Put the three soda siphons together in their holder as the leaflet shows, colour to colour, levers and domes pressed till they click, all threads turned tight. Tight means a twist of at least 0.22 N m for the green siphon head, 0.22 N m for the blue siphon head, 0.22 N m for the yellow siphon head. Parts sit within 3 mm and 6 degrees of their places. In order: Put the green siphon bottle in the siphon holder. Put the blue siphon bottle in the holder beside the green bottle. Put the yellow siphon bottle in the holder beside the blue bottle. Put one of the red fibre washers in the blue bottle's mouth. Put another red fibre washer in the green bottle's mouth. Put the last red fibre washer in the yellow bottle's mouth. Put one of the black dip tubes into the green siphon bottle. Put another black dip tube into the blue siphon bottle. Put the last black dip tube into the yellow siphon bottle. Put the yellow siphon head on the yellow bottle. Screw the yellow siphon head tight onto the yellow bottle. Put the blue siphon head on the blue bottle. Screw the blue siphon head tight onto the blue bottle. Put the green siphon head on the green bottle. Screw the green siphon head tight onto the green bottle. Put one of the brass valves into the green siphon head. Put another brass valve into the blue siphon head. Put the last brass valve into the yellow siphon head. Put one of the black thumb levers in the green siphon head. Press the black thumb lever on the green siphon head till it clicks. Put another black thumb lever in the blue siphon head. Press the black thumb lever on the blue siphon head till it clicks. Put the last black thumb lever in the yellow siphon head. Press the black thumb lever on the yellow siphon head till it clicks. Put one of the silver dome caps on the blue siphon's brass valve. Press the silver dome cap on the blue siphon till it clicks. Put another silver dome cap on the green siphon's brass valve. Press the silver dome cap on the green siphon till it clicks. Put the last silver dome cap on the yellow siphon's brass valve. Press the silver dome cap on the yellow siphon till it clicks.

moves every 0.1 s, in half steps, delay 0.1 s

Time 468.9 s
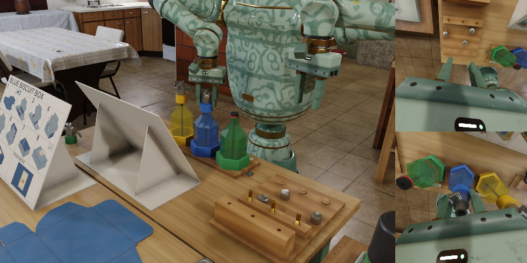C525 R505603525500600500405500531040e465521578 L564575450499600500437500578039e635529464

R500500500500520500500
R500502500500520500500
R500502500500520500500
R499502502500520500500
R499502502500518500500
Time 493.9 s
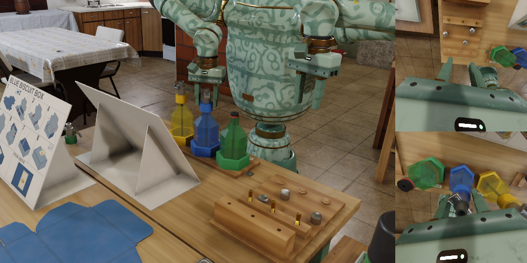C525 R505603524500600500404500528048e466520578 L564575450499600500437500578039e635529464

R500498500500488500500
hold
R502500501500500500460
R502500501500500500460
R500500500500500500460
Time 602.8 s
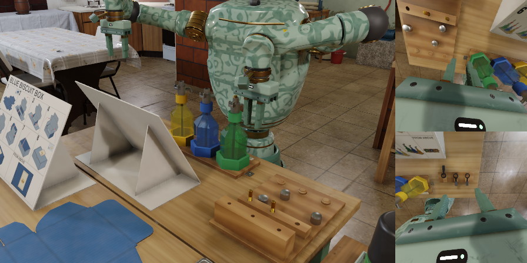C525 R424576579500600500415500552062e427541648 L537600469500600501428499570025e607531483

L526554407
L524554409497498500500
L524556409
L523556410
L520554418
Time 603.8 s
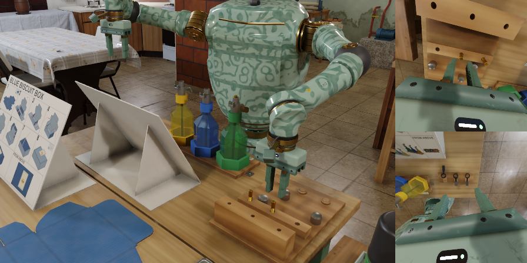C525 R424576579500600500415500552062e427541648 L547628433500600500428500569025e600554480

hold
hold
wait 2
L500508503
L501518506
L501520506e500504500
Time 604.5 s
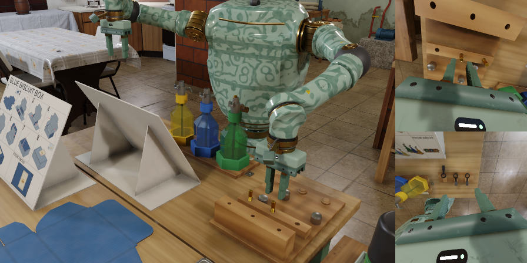C525 R424576579500600500415500552062e427541648 L547629434500600500428500569025e600555480

L502518504e496500499
L500514503e497504500
L502510501
hold
L500502500
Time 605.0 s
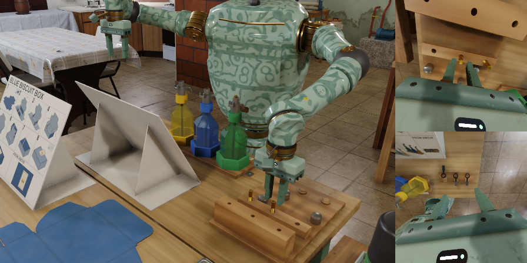C525 R424576579500600500415500552062e427541648 L547634434500600500428500569025e600557480

hold
hold
L502498501500500500475
hold
hold
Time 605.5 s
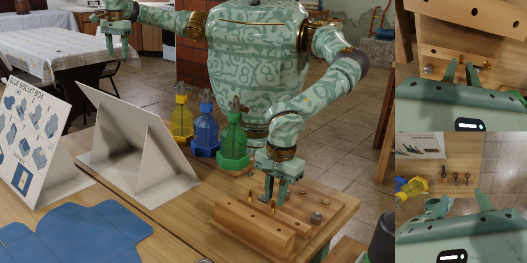C525 R424576579500600500415500552062e427541648 L547634434500600500428500569010e599557480

hold
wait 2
L499478502
L499452502
L499424504
L496408512
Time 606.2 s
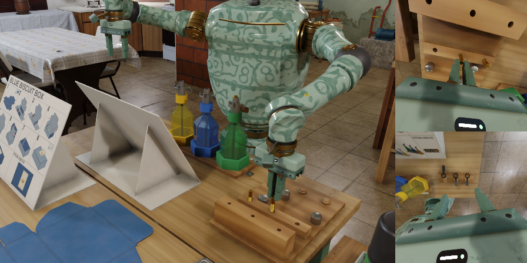C525 R424576579500600500415500552062e427541648 L547630434500600500428500569009e600554480

L488412533
L476426557
L467436575e508446506
L463440584e500446507
L464442587e497456508
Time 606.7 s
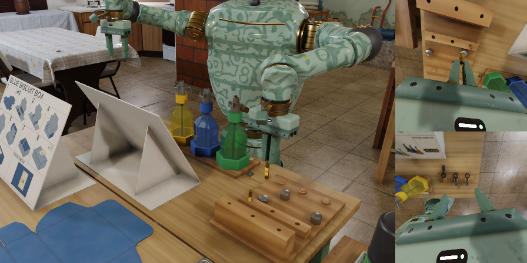C525 R424576579500600500415500552062e427541648 L542609445500600499428500569009e605541481

L462442586503500500500e493458510
L461442588
L461442588
L461442588
L462442586
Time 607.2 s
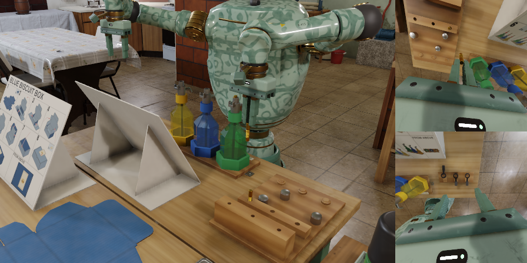C525 R424576579500600500415500552062e427541648 L532593468500600500427500569009e603529484

L462442589
L462444589
L461450588
L458456591
L456466597
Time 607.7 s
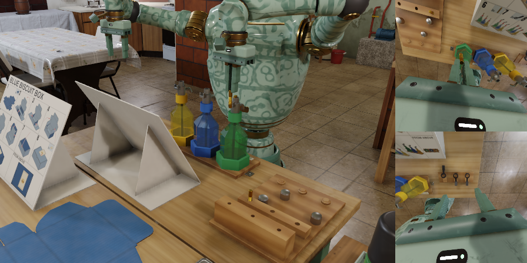C525 R424576579500600500415500552062e427541648 L521578491500600500427500569009e594516490

L456476597
L459482594
L462486589
L469494574
L476502554
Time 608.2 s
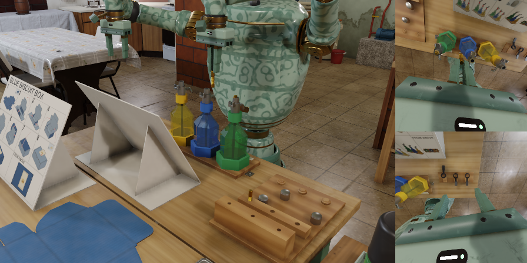C525 R424576579500600500415500552062e427541648 L510572516500600500427500569009e580507499

L486506532
L494508515
L498504506
hold
hold
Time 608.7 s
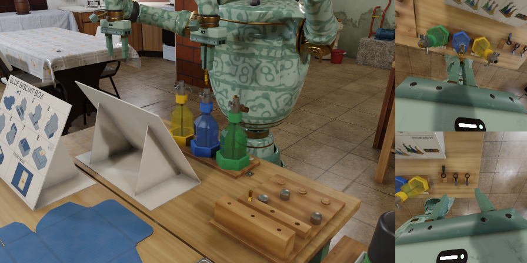C525 R424576579500600500415500552062e427541648 L506573524500600500427500569009e575506502

hold
hold
L503502500
L502506501
L502510501
L500510500
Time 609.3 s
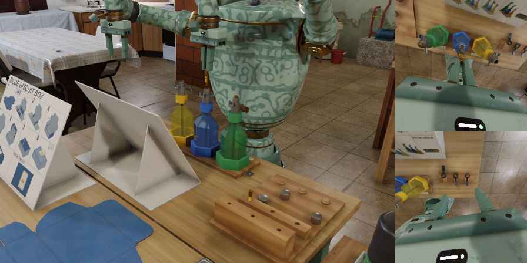C525 R424576579500600500415500552062e427541648 L506574524500600500427500569009e575506502

L500510500
L502510501
L502510501
L501510498
L500510500
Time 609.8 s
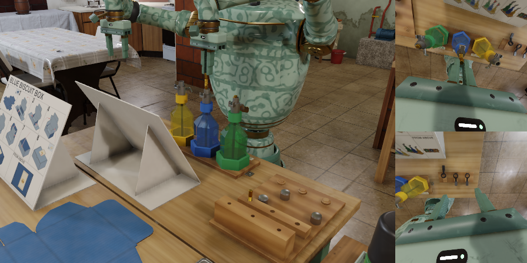C525 R424576579500600500415500552062e427541648 L506577524500600500427500569009e574508501

L502498501
hold
L500500500
hold
hold
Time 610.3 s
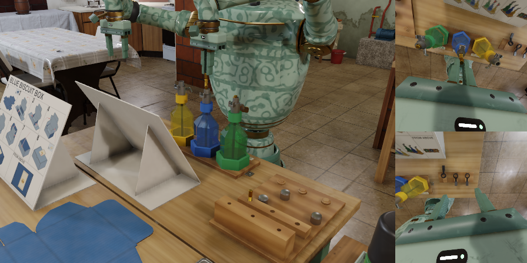C525 R424576579500600500415500552062e427541648 L506577524500600500427500569009e574508501

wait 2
L501500498
hold
L502500497
L506500499
L508500503
L505500506
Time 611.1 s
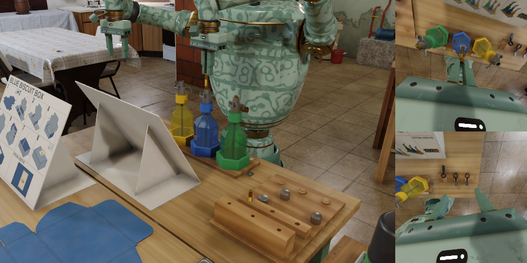C525 R424576579500600500415500552062e427541648 L506577524500600500427499569009e575508501

L499500509
L494500505
L492500501
L494500498
L496500495500502500500
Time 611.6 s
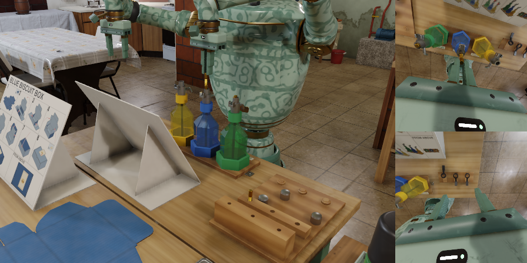C525 R424576579500600500415500552062e427541648 L506577525500600500427500569009e574508501

L499500492
L503500492
L508500496
L510500500
L506500505
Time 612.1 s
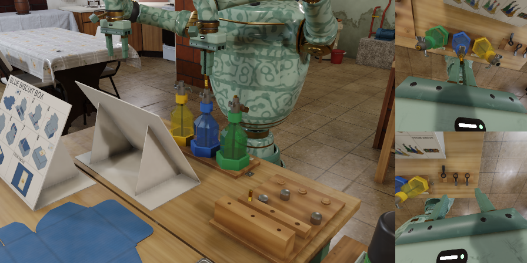C525 R424576579500600500415500552062e427541648 L506577523500600501428499569009e574508501

L501500506
L499500504
L499500502
hold
hold
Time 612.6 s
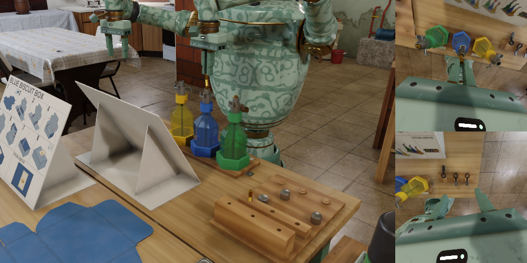C525 R424576579500600500415500552062e427541648 L506577524500600500428500569009e574508501

hold
L500500500
L500504500
L502508501
L502508501
L500508500
L500508500
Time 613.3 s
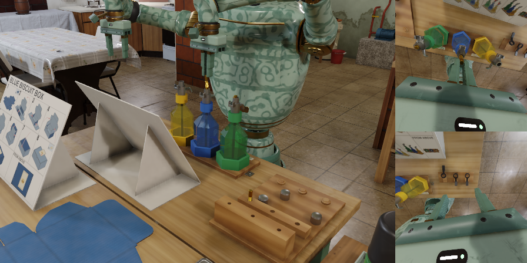C525 R424576579500600500415500552062e427541648 L506578524500600501428500569009e574509500

L502508501
L502508501
L502508501
L500508500
L500508500
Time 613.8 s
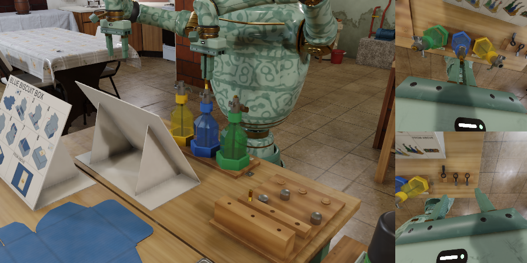C525 R424576579500600500415500552062e427541648 L506581524500600500428500569009e573510500

L500508500
L500508500
L501508498
L502498501
hold
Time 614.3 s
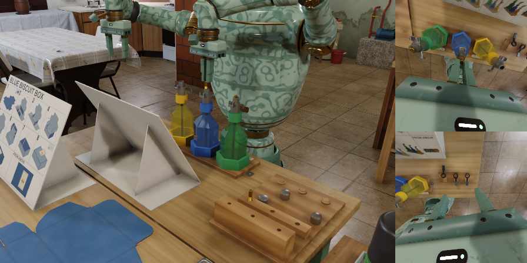C525 R424575579500600500415500552062e427541648 L506583524500600500428500569009e573511499

L500496500
hold
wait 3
L500502500
L500506500
L503508500
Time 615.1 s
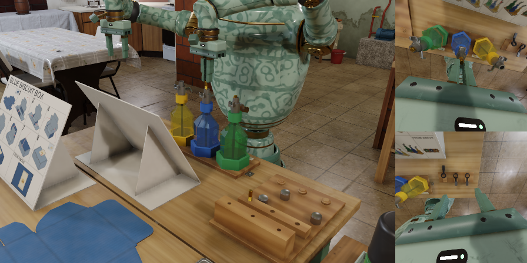C525 R424576579500600500415500552062e427541648 L506583524500600501428500569009e573511500

L503510500
L500510500
L500508500
L500508500
L500510500
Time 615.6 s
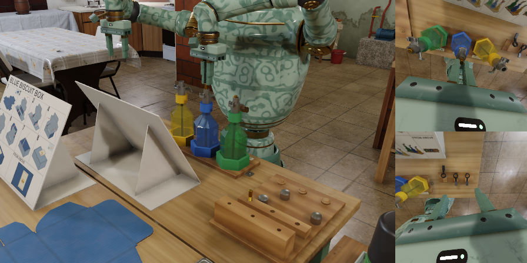C525 R424576579500600500415500552062e427541648 L506585524500600500428500569009e572512499

L502510501
L500510500
L500508500
L500508500
hold
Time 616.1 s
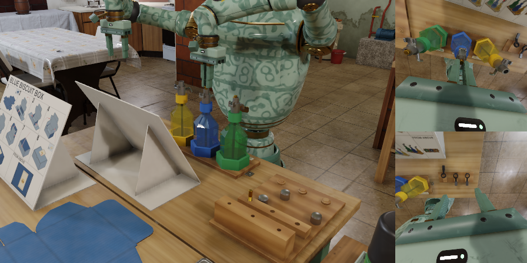C525 R424576579500600500415500552062e427541648 L506588524500600500428500569009e572513498

hold
hold
L500500500500498500516
hold
L502500501500500500500
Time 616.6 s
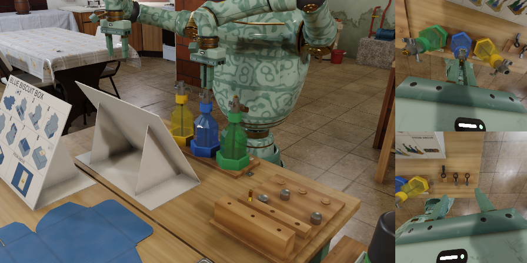C525 R424576579500600500415500552062e427541648 L506588524500600501428500569025e571513498

L502498501
hold
hold
hold
hold
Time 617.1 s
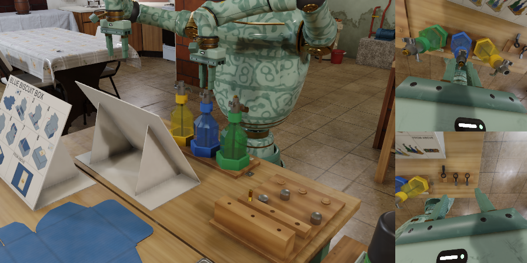C525 R424576579500600500415500552062e427541648 L506588524500600501428500569025e571513498

hold
L504482495
L507466488
L513472465
L522490442
L530508418
